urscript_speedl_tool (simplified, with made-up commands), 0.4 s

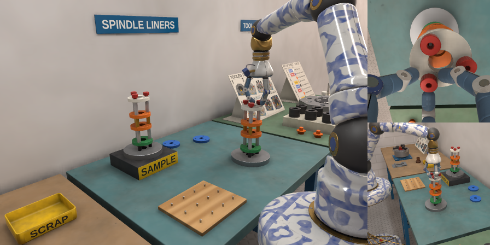R 276 231 1007, 0 100 0, -23 1 97, 28, tips 0 -22 146, 19 11 146, -19 11 146. Base. Camera 1289, -1 29 96, 100 4 0

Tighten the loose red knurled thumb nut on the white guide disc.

speedl(in_tool([0.000, 0.001, 0.000, 0.00, 0.00, -1.99]), a=5)
rq_move(205)
set_thumb([0.000, 0.000, 0.000])
set_index([0.000, 0.000, 0.000])
set_middle([0.000, 0.000, 0.000])
set_base([0.000, 0.000, 0.000])
